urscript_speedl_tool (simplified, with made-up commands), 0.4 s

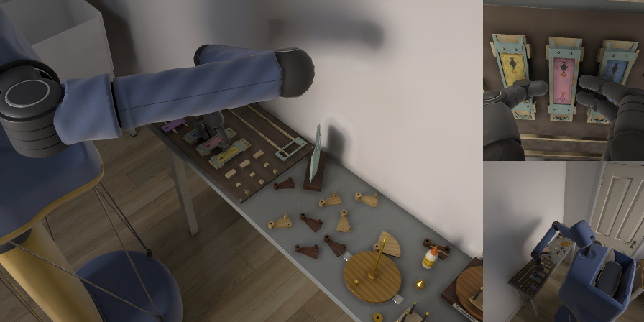R -163 1212 1166, 1 100 -1, -64 1 76, 47, tips 0 -37 159, 15 33 160, -15 33 160. Base. Camera 2033, -4 75 66, 100 5 0

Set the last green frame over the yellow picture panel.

speedl(in_tool([-0.009, -0.010, -0.032, 0.00, 0.00, 0.00]), a=5)
rq_move(176)
set_thumb([0.000, -0.001, 0.003])
set_index([0.000, 0.000, 0.000])
set_middle([0.000, 0.000, 0.000])
set_base([0.000, 0.000, 0.000])
